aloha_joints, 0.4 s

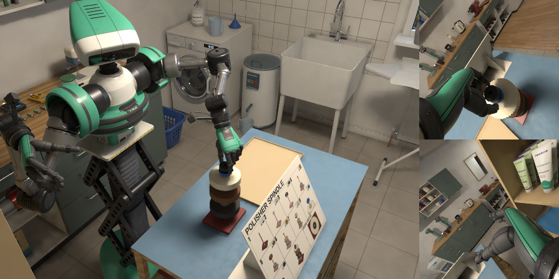R joints 12 44 62 133 63 -97 82, 342 -461 518, 81 49 -32, 51 -86 -3, 96, tips 15 -12 123, 21 106 124, 4 106 125, -13 107 122, -28 104 102. L joints 100 33 -96 98 75 -58 40, 520 2 268, 0 0 -100, -85 53 0, 32, tips 15 -14 125, 15 -80 125, 7 -43 70, -10 -40 61, -21 -39 55. Torso joints 388. Base. Camera 1018 -836 1076, -45 68 -58, 84 55 -2
[1.746, 0.571, -1.675, 1.708, 1.312, -1.005, 0.692, 0.33, 0.015, -0.014, 0.125, 0.015, -0.080, 0.125, 0.007, -0.043, 0.070, -0.010, -0.040, 0.061, -0.021, -0.039, 0.055, 0.213, 0.767, 1.081, 2.316, 1.102, -1.693, 1.424, 1.00, 0.015, -0.012, 0.123, 0.021, 0.106, 0.124, 0.004, 0.106, 0.125, -0.013, 0.107, 0.122, -0.028, 0.104, 0.102, 0.388, 0.000, 0.000, 0.000]

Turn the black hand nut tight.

[1.781, 0.315, -1.707, 1.623, 1.103, -1.553, 1.696, 0.33, 0.015, -0.014, 0.125, 0.015, -0.080, 0.125, 0.007, -0.044, 0.074, -0.010, -0.040, 0.065, -0.021, -0.040, 0.059, 0.213, 0.767, 1.081, 2.315, 1.102, -1.692, 1.423, 1.00, 0.015, -0.012, 0.123, 0.021, 0.106, 0.124, 0.004, 0.106, 0.125, -0.013, 0.107, 0.122, -0.028, 0.104, 0.102, 0.388, 0.000, 0.000, 0.000]
